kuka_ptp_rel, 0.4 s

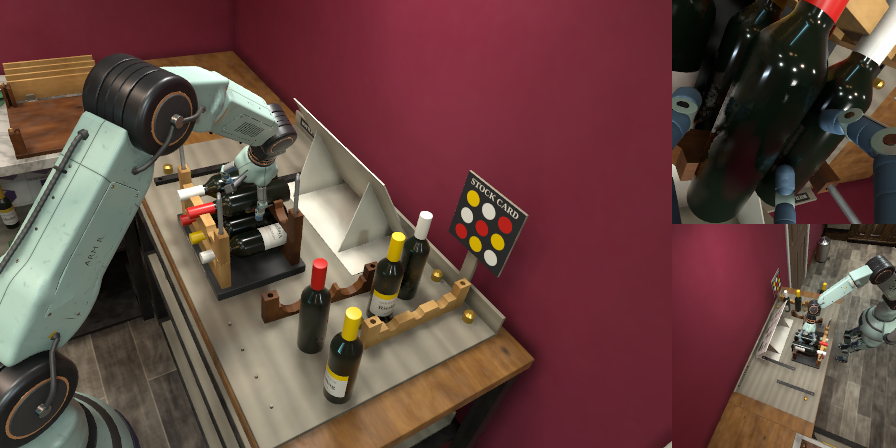R joints -32 34 87 -146 -43 99, 468 418 177, -1 49 -87, 1 87 49, 86, tips 0 -79 146, 35 20 147, -29 18 147. Torso joints 311. Base. Camera 127 -448 868, 44 62 -65, 86 -49 11

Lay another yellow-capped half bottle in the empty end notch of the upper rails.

PTP_REL {A1 4.39, A2 -5.74, A3 1.34, A4 -0.94, A5 -6.06, A6 1.92}
GRIP(130.1)
SET_thumb({thumb_x 0.0, thumb_y 0.7, thumb_z 0.0})
SET_index({index_x 0.0, index_y 0.9, index_z 2.0})
SET_middle({middle_x -4.0, middle_y 2.2, middle_z 3.1})
